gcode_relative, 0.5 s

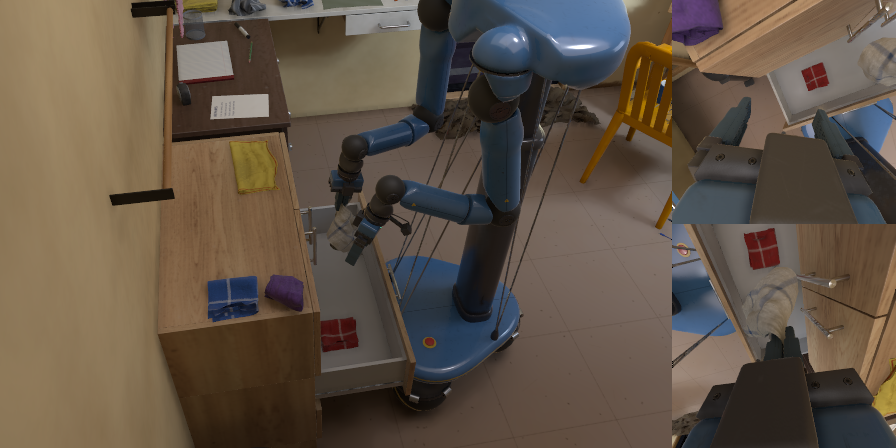R 375 -59 793, 18 0 -98, 98 0 18, 6. L 373 200 864, 34 1 -94, -54 -82 -20, 90. Base. Camera 643 1333 2124, -13 -70 -71, -98 17 1

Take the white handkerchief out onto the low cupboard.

T1 G91 G1 X-0.2 Y0.1 Z11.4 A0.0 B0.0 C0.0 S7.2
T2 G91 G1 X0.3 Y0.0 Z11.5
